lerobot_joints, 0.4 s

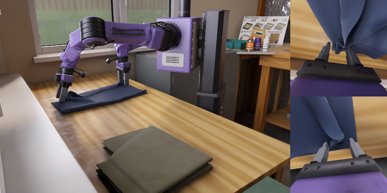R joints 81 21 86 103 48 102 -8, 420 5 811, 0 0 -100, 86 -51 0, 65. L joints 108 58 52 96 53 82 -102, 550 393 810, 17 29 -94, -86 51 0, 51. Torso joints 687. Base. Camera -319 1185 1188, 42 -84 -33, -90 -44 -2
{"right_j1.pos": 80.8, "right_j2.pos": 20.7, "right_j3.pos": 85.9, "right_j4.pos": 102.7, "right_j5.pos": 47.9, "right_j6.pos": 102.3, "right_j7.pos": -8.5, "right_grip.pos": 70, "left_j1.pos": 107.6, "left_j2.pos": 57.7, "left_j3.pos": 52.0, "left_j4.pos": 96.2, "left_j5.pos": 52.7, "left_j6.pos": 81.7, "left_j7.pos": -102.0, "left_grip.pos": 55, "t1.pos": 686.6, "forward.pos": 0.0, "left.pos": 0.0, "turn_left.pos": 0.0}

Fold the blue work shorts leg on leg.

{"right_j1.pos": 80.8, "right_j2.pos": 20.8, "right_j3.pos": 85.9, "right_j4.pos": 102.8, "right_j5.pos": 47.9, "right_j6.pos": 102.3, "right_j7.pos": -8.4, "right_grip.pos": 55, "left_j1.pos": 107.6, "left_j2.pos": 57.6, "left_j3.pos": 52.0, "left_j4.pos": 96.1, "left_j5.pos": 52.8, "left_j6.pos": 81.7, "left_j7.pos": -102.1, "left_grip.pos": 44, "t1.pos": 686.6, "forward.pos": 0.0, "left.pos": 0.0, "turn_left.pos": 0.0}
